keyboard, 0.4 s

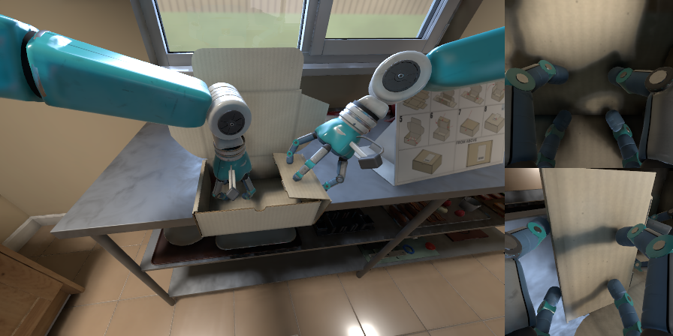R 115 242 287, -53 85 -4, -67 -39 63, 77, tips 0 -53 123, 41 0 123, 0 37 123, -53 0 123. L -46 309 302, -2 99 16, -62 12 -77, 55, tips 0 33 121, 34 0 121, 0 -35 123, -35 0 123. Base. Head -7 39. Camera 327, 0 63 78, 100 0 0

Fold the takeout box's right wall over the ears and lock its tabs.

R> x77 thumb 0 34 -9 index -42 0 -18 middle 0 -40 -19 ring 46 0 -14 L> z3
